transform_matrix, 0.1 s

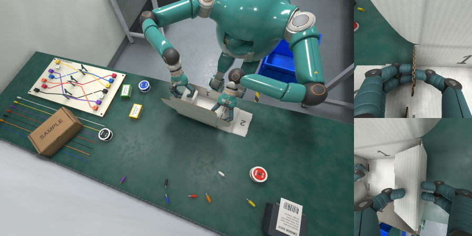R 556 -107 58, 21 36 -91, 20 -93 -32, 28, tips 0 -23 126, 12 22 130, -12 22 130. L 586 111 33, 73 9 -68, 10 -99 -1, 0, tips 0 8 129, 12 -7 129, -12 -6 131. Base. Camera 913 165 824, -28 -30 -91, -52 85 -12
right matrix: 0.957 0.195 0.214 0.556 0.109 -0.927 0.358 -0.107 0.269 -0.319 -0.909 0.058; gripper: 0.028; thumb: 0.000 -0.023 0.126; index: 0.012 0.022 0.130; middle: -0.012 0.022 0.130
left matrix: 0.674 0.102 0.731 0.586 0.058 -0.995 0.085 0.111 0.736 -0.015 -0.677 0.033; gripper: 0.000; thumb: 0.000 0.008 0.129; index: 0.012 -0.007 0.129; middle: -0.012 -0.006 0.131
base: 0.000 0.000 0.000

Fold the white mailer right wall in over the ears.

right matrix: 0.961 0.228 0.158 0.557 0.126 -0.867 0.481 -0.108 0.247 -0.442 -0.862 0.053; gripper: 0.034; thumb: 0.000 -0.027 0.132; index: 0.012 0.024 0.131; middle: -0.012 0.023 0.131
left matrix: 0.608 0.103 0.787 0.583 0.052 -0.995 0.090 0.109 0.792 -0.014 -0.610 0.018; thumb: 0.000 -0.008 0.117; index: 0.012 0.006 0.122; middle: -0.012 0.009 0.121
